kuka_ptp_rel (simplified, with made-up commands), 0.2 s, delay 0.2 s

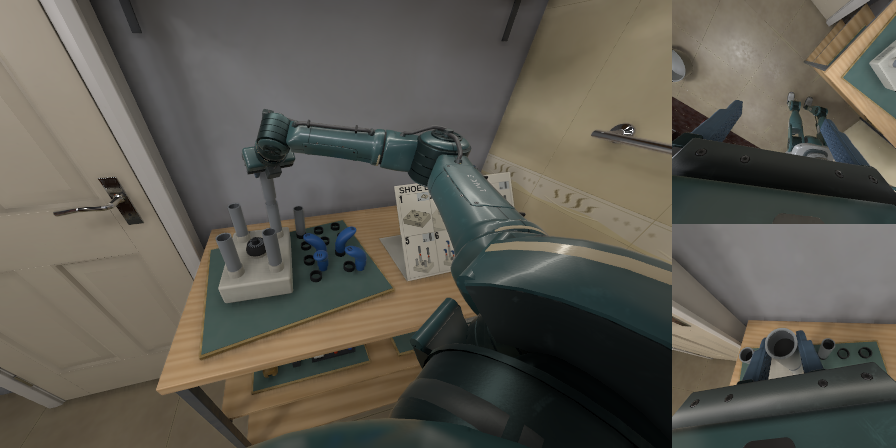R joints 98 48 -91 89 53 -65 -120, 665 -294 306, 76 -15 -63, -19 -98 -1, 34. L joints -23 143 40 74 136 -106 20, 433 324 496, 0 0 -100, 0 -100 0, 110. Torso joints 465. Base. Head -41 36. Camera 93 -57 548, 61 -53 -58, -66 -75 0

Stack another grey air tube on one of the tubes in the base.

R: PTP_REL {A1 1.49, A2 -3.17, A3 -1.53, A4 -4.55, A5 3.83, A6 -1.89, A7 -3.62}
R: GRIP(24.2)
L: PTP_REL {A1 -0.14, A2 -0.21, A3 -0.10, A4 0.21, A5 -0.12, A6 0.26, A7 -0.05}
SET_torso({t1 1.8})
